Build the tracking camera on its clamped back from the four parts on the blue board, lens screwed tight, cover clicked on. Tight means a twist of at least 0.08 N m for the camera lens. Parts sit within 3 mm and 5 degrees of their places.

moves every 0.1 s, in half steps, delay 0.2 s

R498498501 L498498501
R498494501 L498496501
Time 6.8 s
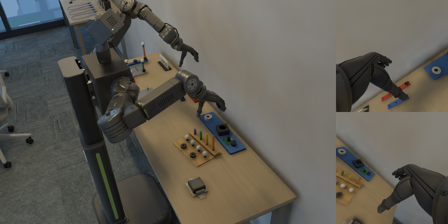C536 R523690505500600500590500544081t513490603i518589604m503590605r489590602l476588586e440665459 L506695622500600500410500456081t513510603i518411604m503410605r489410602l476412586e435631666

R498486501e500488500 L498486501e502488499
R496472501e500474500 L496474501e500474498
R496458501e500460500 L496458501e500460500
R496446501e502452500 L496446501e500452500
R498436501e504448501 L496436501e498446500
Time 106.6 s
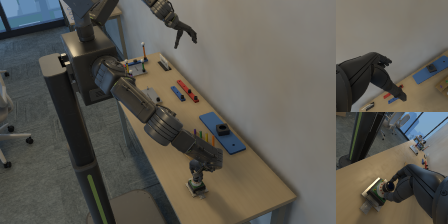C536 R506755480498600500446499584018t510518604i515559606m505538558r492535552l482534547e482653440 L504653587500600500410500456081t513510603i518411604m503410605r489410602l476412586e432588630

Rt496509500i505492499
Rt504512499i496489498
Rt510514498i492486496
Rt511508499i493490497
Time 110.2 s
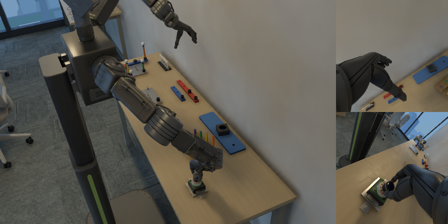C536 R507755480498600500446499584013t513522604i512556606m505538558r492535552l482534547e483653440 L504653587500600500410500456081t513510603i518411604m503410605r489410602l476412586e432588630

Rt488502500i511498500
Rt485506500i513494500
Rt489508500i510493500
Rt498509500i503491499
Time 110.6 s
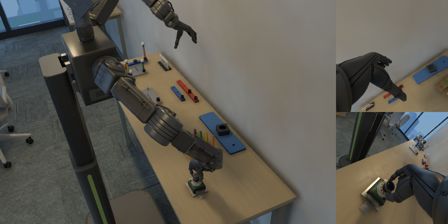C536 R507755480498600500446499584015t502520605i523557606m505538558r492535552l482534547e483653440 L504653587500600500410500456081t513510603i518411604m503410605r489410602l476412586e432588630

Rt507512499i496489497
Rt511513498i493486496
Rt511508499i493490497
Rt510506499
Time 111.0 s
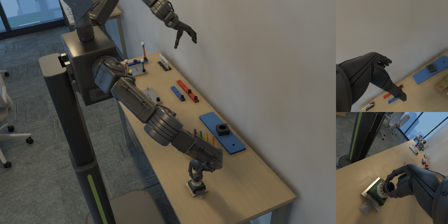C536 R507755480498600500446499584002t500529604i526549605m505538558r492535552l482534547e483653440 L504653587500600500410500456081t513510603i518411604m503410605r489410602l476412586e432588630

Rt510506499
Rt510507498i494491496
Rt511508497i494490495
Rt511509497i493490495
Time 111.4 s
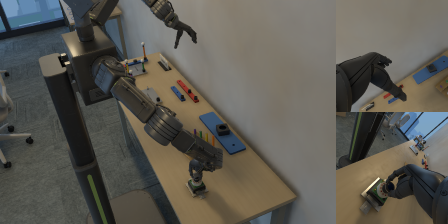C536 R506755480498600500446499584005t503527604i523551606m505538558r492535552l482534547e483653440 L504653587500600500410500456081t513510603i518411604m503410605r489410602l476412586e432588630

Rt511511496
Rt510512496i495488496
Rt509513496
Rt503499500i497501500
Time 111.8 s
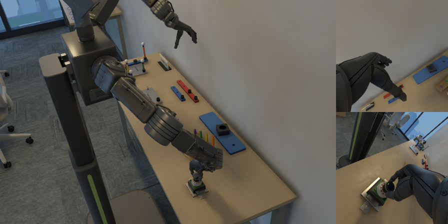C536 R507755480498600500446499584011t509523604i516555606m505538558r492535552l482534547e483653440 L504653587500600500410500456081t513510603i518411604m503410605r489410602l476412586e432588630

Rt502496500i499504500
Rt501495500i500505500
Rt498496500i504503500
Rt491500500i509500500
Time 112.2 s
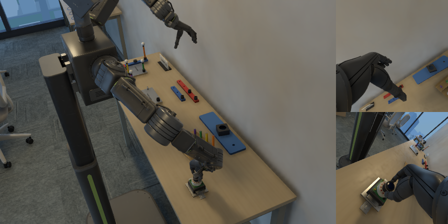C536 R507755480498600500446499584016t512520604i512558606m505538558r492535552l482534547e483653440 L504653587500600500410500456081t513510603i518411604m503410605r489410602l476412586e432588630

Rt486504500i513495500
Rt487507500i513493500
Rt494508500i506492499
Rt503511499i498490498
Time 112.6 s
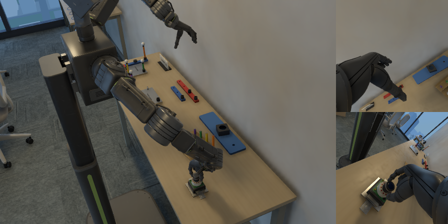C536 R507755480498600500446499584014t500521604i525556606m505538558r492535552l482534547e483653440 L504653587500600500410500456081t513510603i518411604m503410605r489410602l476412586e432588630

Rt510513499i493487497
Rt512509499i493489497
Ri494490497
hold
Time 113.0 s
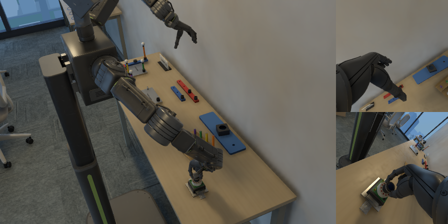C536 R507755480498600500446499584003t501528604i525550606m505538558r492535552l482534547e483653440 L504653587500600500410500456081t513510603i518411604m503410605r489410602l476412586e432588630

Rt510508499i494490496
Rt511508499
Rt512508498i494490496
Rt512509497i494490495
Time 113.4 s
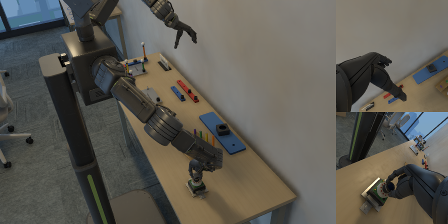C536 R506755480498600500446499584005t502527604i523552606m505538558r492535552l482534547e483653440 L504653587500600500410500456081t513510603i518411604m503410605r489410602l476412586e432588630

Rt512509497
Rt512510497
Rt508511497i497488496
Rt506506499i499493498
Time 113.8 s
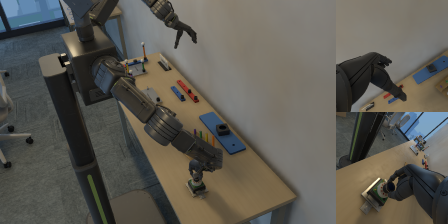C536 R506755480498600500446499584008t504525604i519554605m505538558r492535552l482534547e483653440 L504653587500600500410500456081t513510603i518411604m503410605r489410602l476412586e432588630

Rt504498500i500501499
Rt503493501i501505500
Ri499505500
Rt503495500i497503500
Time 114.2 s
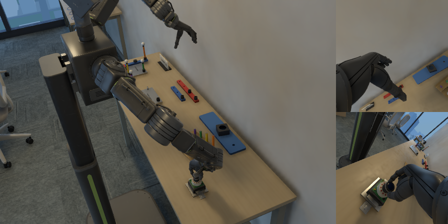C536 R507755480498600500446499584012t506522604i518556605m505538558r492535552l482534547e483653440 L504653587500600500410500456081t513510603i518411604m503410605r489410602l476412586e432588630

Rt505497500i496502500
Rt505499500i495501500
Rt499500500i501500500
Rt500501500i499501500m500499503r500500501l500500501
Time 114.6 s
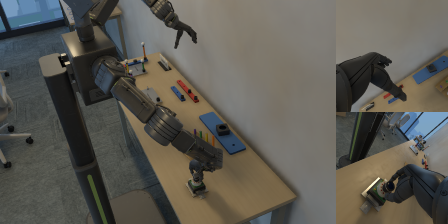C536 R507755480498600500446499584019t510517604i515560605m505538558r492535552l482534547e483653440 L504653587500600500410500456081t513510603i518411604m503410605r489410602l476412586e432588630

Rt501500500m500499504r500498503l501499502
Rt503499500i498502500
R498494501t502493500i499507500r500499502l501499502
R496486501i499507500r500500501
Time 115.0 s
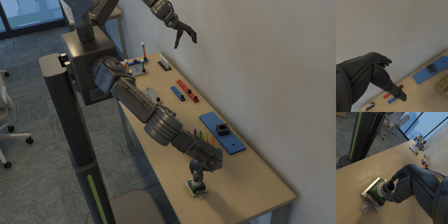C536 R507755480498600500446499584019t512518604i513561605m505537562r492534554l482533549e483653440 L504653587500600500410500456081t513510603i518411604m503410605r489410602l476412586e432588630

R496472501
R494460501500500498500
R494456501
R494462501499500498500
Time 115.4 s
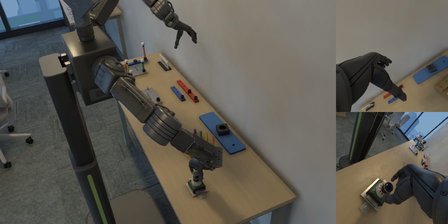C536 R506752480499600500446499584028t512511604i512567605m505537562r492534555l482533550e482652439 L504653587500600500410500456081t513510603i518411604m503410605r489410602l476412586e432588630

R496474501
R498486501
hold
hold
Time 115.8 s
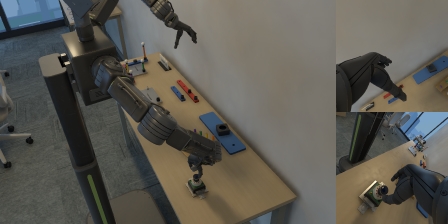C536 R506746480500600500446500584029t512511604i512568605m505537562r492534555l482533550e479649436 L504653587500600500410500456081t513510603i518411604m503410605r489410602l476412586e432588630

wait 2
Rt500499500i500502500m500500501
Rt500494501i502508501m499501511
Rt500486501i504514501m499514531
Rt500482499i505515500m499539540
Rt500484498i506514498m501544532
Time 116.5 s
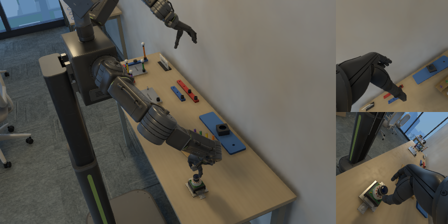C536 R506746480500600500446500584031t512510604i513570605m505536565r492534555l482533550e478648436 L504653587500600500410500456081t513510603i518411604m503410605r489410602l476412586e432588630

Rm501538513
Rm501523502
hold
Ri500499500m500502499
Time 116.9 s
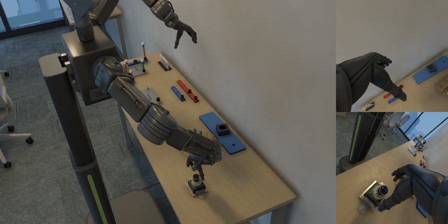C536 R506746480500600500446500584080t512491604i519588605m505578606r492534555l482533550e478648436 L504653587500600500410500456081t513510603i518411604m503410605r489410602l476412586e432588630

R498504501t500506501i500491501m500491499
R498514501t500511501i500486501m500489500
R498528501t500513501i500486500m500487500
R498540500t500513500i500488500m500487500
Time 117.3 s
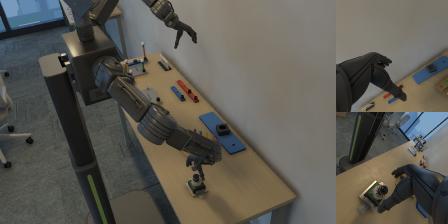C536 R506746480500600500446500584081t512490603i520586605m505586605r492534555l482533550e478648436 L504653587500600500410500456081t513510603i518411604m503410605r489410602l476412586e432588630

R498540501t500512500i500488500m500488500
R496532499t500513500i500489500m500488500
R498518501t500507500i500495500m500495500
R498508501t500504500i500496500m500495500
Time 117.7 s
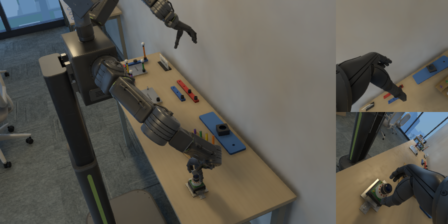C536 R506752479499600500446500584051t512506604i520570605m505570605r492534555l482533550e481652438 L504653587500600500410500456081t513510603i518411604m503410605r489410602l476412586e432588630

R498502501t500503500
Rt500504500
Ri500499500
Rt501508499i500496499m500496499r500500498l500500498
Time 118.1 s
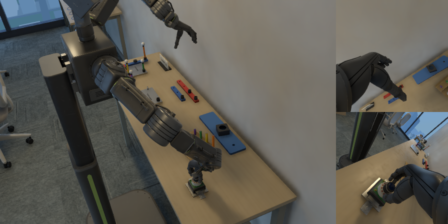C536 R506755480500600500446500584035t512514604i520562605m505562605r492534555l482533550e482653439 L504653587500600500410500456081t513510603i518411604m503410605r489410602l476412586e432588630

Rt500504500i500497500m500497500r500501500l499500500
Rt500504500i500496500m500496500r500500501l500500501
Rt500503501i500497501m500496501r500500501l500500501
Rt500504500i500496500m500496500
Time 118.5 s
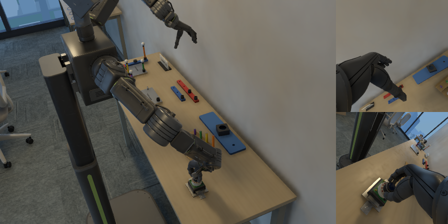C536 R506755480500600500446500584027t513520604i520559605m505559605r492534554l482533549e482653439 L504653587500600500410500456081t513510603i518411604m503410605r489410602l476412586e432588630

Rt500499500i500495500m500495500
Ri500495500m500499500
Rt500502500i500499500
Rt501515497i499497499m500496498r500500499l500500499
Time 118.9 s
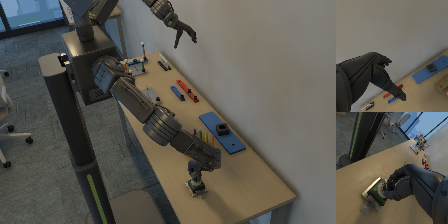C536 R506755479500600500446500584022t513521605i520556605m505556605r492534555l482533550e482653439 L504653587500600500410500456081t513510603i518411604m503410605r489410602l476412586e432588630

Rt502525492i499493497m500491496r500500497l501500498
Rt502521493
Ri499490497m500490496l501500498
Rm499489496r500500498l501500498
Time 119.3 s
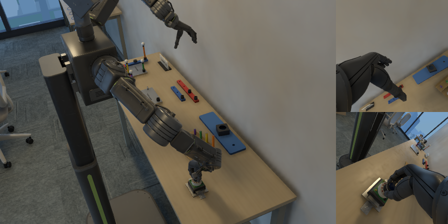C536 R506755479500600500446500584019t513523605i520555605m505555605r492534554l482533549e482653439 L504653587500600500410500456081t513510603i518411604m503410605r489410602l476412586e432588630

Rt502519494r500500498
Rt502520493r500500498l500500498
Rt502521493i498490497r500500498l500500498
Rm500489496r500500498
Rt502522492m500489495r500500498l500500498
R498500501500510500500t502523492i498489496m500488495r500501498
R498502501500526500500l500501499
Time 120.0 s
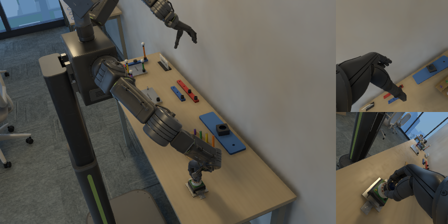C536 R506755479500600500446500584018t513523604i520554605m504555605r492533550l483533545e482653439 L504653587500600500410500456081t513510603i518411604m503410605r489410602l476412586e432588630

R498504501500540500500t503524491l500501499
R498504501500548500500t504527490i498488496m500487495r499501499
R500502502500544500500m500487494l500501499
R500502502500534500500t507527489
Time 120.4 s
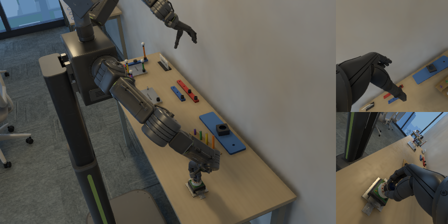C536 R506755479499600500456500590018t511523604i520553605m505555605r492534548l482534544e481653438 L504653586500600500410500456081t513510603i518411604m503410605r489410602l476412586e432588630

R500502502500524498500r500501499
R500502502500520498500
R500498502500496500500t510527489
hold
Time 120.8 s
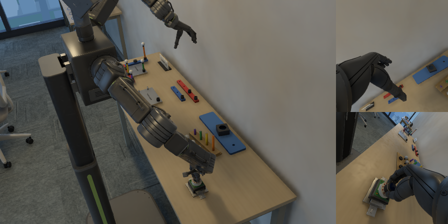C536 R506755479499600500476500597018t508523604i520553605m505555605r491535547l482535543e478651436 L504653587500600500410500456081t513510603i518411604m503410605r489410602l476412586e432588630

hold
R498500501
R498500501
Rt507520494i499491497m500490496
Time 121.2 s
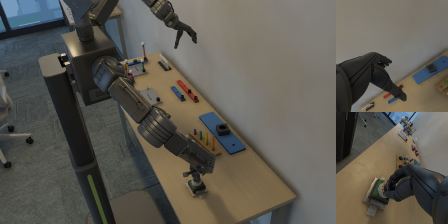C536 R506755479499600500474500597018t510523604i520553605m505555605r492536547l482535543e478651436 L504653587500600500410500456081t513510603i518411604m503410605r489410602l476412586e432588630

R498498501t502506499i500498499m500497499
Rt500499500i500501500m500501500
R498496501t500499500i499502500m500501500
Rt500499500i499502500m500502500
Rt500498500i500502500m500502500
R498492500t501494500i500506500m500506500r500500501l500500501
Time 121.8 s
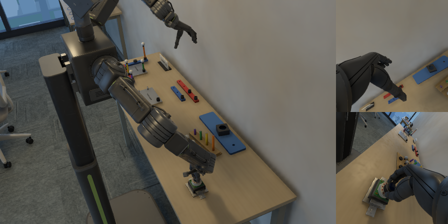C536 R506755480499600500474500597022t510521604i520555605m505556605r492536547l482535543e478651436 L504653587500600500410500456081t513510603i518411604m503410605r489410602l476412586e432588630

R498478500t502489499i500512500m500511500r500499503l500499503
R498462501500502500500t502486500i500516500m500516500
R498442501500510500500t502484500i500518500m500518500r500499505l500499505
R497426503500518500500t501483500i500518500m500518500r500499504l500500503
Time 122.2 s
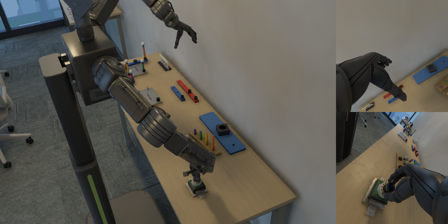C536 R506753479499600500474500597038t511514604i520564605m505564605r492535549l482534545e477649435 L504653587500600500410500456081t513510603i518411604m503410605r489410602l476412586e432588630

R502408509500530500500t501487500r500500503
R507402524500538500500i500507500r500500502l500500501
R520422554500544500500r500500502
R532452583500546500500
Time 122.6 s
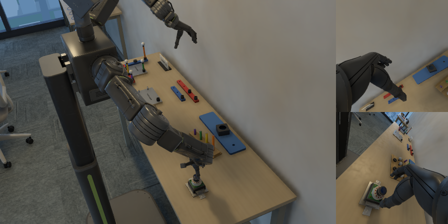C536 R506740480499600500486500599076t512495604i520584605m505584606r492534553l482534548e469641430 L504653587500600500410500456081t513510603i518411604m503410605r489410602l476412586e432588630

R541478604500546500500l501500501
R545492613500546500500r500500501l501499501
R547496616500548500500l501500501
R547498618502548499500l500500501
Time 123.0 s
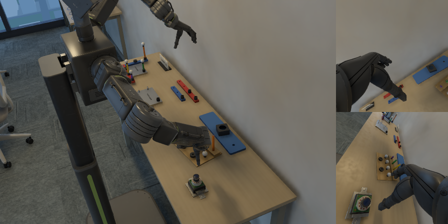C536 R512733494499600499513501599079t512494604i520585605m505585605r492534555l482533549e472643431 L504653587500600500410500456081t513510603i518411604m503410605r489410602l476412586e432588630

R546496620502548499500
R546496620503546497500
R548496618501548496500e565554566
R549498616500548498500e565554575
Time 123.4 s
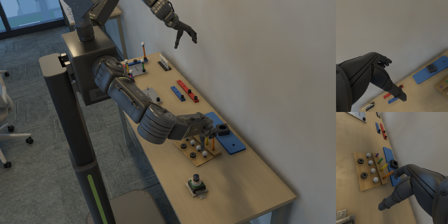C536 R519732511498600499536501593079t512494604i520585605m505585605r492534556l482533550e479648436 L504653587500600500410500456081t513510603i518411604m503410605r489410602l476412586e432588630

R551498617500548498500
R549498616500548498500
R547500616499548498500
R545502615499548498500
